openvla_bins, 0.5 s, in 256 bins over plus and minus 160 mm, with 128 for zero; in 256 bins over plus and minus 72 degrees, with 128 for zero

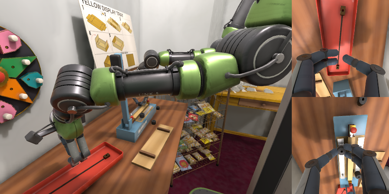R -35 25 777, 3 94 33, 95 8 -30, 14, tips 0 -14 145, 12 16 146, -12 16 146. L -203 170 402, -8 92 39, -75 -31 58, 9, tips 0 14 129, 12 -13 131, -12 -13 131. Base. Camera 382, 2 -94 -35

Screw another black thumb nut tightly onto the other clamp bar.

130 128 129 126 217 160 0 128 128 128 128 128 128 128 128 128 128 128 128 128 128 128 18 128 128 128 128 128 128 128 128 128 128 128 128
